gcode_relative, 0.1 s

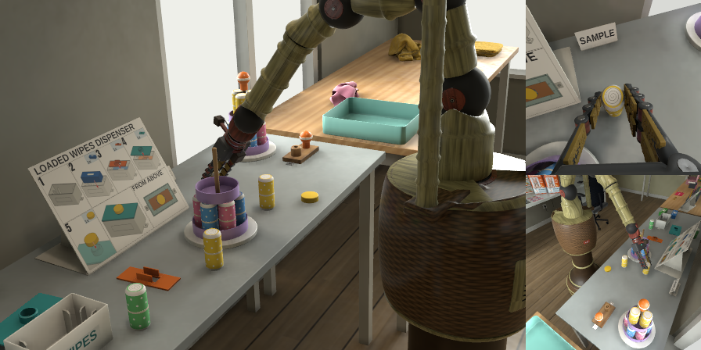R 740 188 88, 64 3 -77, 4 -100 0, 39. Camera -828 1301 901, 71 -59 -39, -65 -75 -5

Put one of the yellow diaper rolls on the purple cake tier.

G91 G1 X0.4 Y-0.4 Z12.3 A0.0 B0.0 C0.0 S35.7
